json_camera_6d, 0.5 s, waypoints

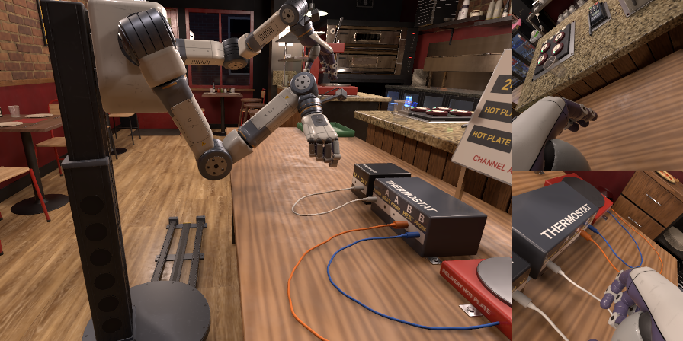R 188 -13 808, 9 94 34, 21 32 -92, 23, tips 16 21 106, 17 73 107, 6 43 74, -10 41 65, -22 39 59. L 216 -320 1029, -2 95 32, -93 10 -35, 96, tips 15 12 123, 21 -106 124, 4 -106 125, -13 -107 122, -28 -104 102. Base. Camera 347, 2 -95 -32
{"right": {"position": [0.188, -0.013, 0.808], "rotation": [0.973, -0.156, 0.169, 0.212, 0.316, -0.925], "gripper": 0.023, "thumb": [0.016, 0.021, 0.106], "index": [0.017, 0.073, 0.107], "middle": [0.006, 0.043, 0.074], "ring": [-0.010, 0.041, 0.065], "little": [-0.022, 0.039, 0.059]}, "left": {"position": [0.216, -0.320, 1.029], "rotation": [0.364, 0.301, -0.881, -0.931, 0.098, -0.351], "gripper": 0.096, "thumb": [0.015, 0.012, 0.123], "index": [0.021, -0.106, 0.124], "middle": [0.004, -0.106, 0.125], "ring": [-0.013, -0.107, 0.122], "little": [-0.028, -0.104, 0.102]}, "base": [0.000, 0.000, 0.000]}

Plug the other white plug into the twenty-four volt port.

{"right": {"position": [0.158, -0.031, 0.798], "rotation": [0.941, -0.218, 0.258, 0.317, 0.305, -0.898], "gripper": 0.023, "thumb": [0.017, 0.021, 0.106], "index": [0.016, 0.073, 0.107], "middle": [0.006, 0.043, 0.074], "ring": [-0.010, 0.040, 0.065], "little": [-0.021, 0.039, 0.059]}, "left": {"position": [0.216, -0.320, 1.029], "rotation": [0.365, 0.301, -0.881, -0.931, 0.099, -0.352], "gripper": 0.096, "thumb": [0.015, 0.012, 0.123], "index": [0.021, -0.106, 0.124], "middle": [0.004, -0.106, 0.125], "ring": [-0.013, -0.107, 0.122], "little": [-0.028, -0.104, 0.102]}, "base": [0.000, 0.000, 0.000]}
